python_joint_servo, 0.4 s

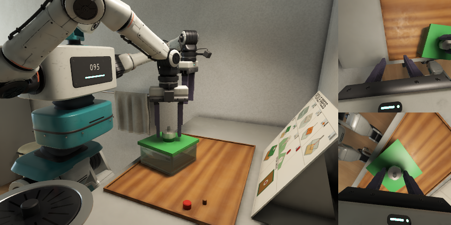R joints 127 -5 -124 89 -46 61 137, 401 57 118, 0 1 -100, 91 42 0, 63. L joints 118 62 -101 112 -73 98 -132, 399 292 194, 0 0 -100, -4 -100 0, 64. Torso joints 306. Base. Camera 672 -618 390, -36 90 -26, 93 37 0
right.servo_j([2.225, -0.096, -2.159, 1.560, -0.798, 1.060, 2.383])
right.gripper.move(0.063)
left.servo_j([2.063, 1.086, -1.759, 1.957, -1.266, 1.717, -2.313])
left.gripper.move(0.064)
torso.move(0.306)
base.move(0.000, 0.000, 0.000)

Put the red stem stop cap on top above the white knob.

right.servo_j([2.272, -0.040, -2.095, 1.534, -0.776, 1.172, 2.260])
right.gripper.move(0.044)
